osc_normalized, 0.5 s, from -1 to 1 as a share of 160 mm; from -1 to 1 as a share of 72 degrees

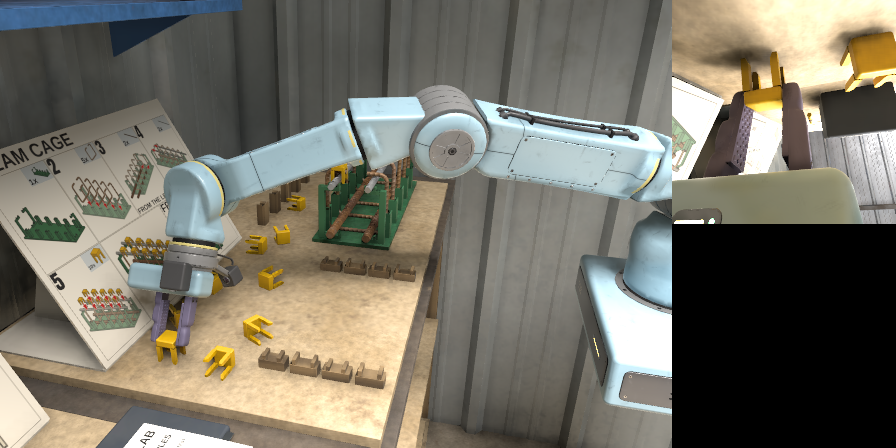R 730 341 50, 0 50 -87, -100 1 1, 25. Base. Camera 376 880 468, 24 -89 -39, -97 -26 0

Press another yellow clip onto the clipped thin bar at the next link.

[-0.003, -0.039, 0.248, -0.008, 0.005, -0.035, 1.00, 0.000, 0.000, 0.000]
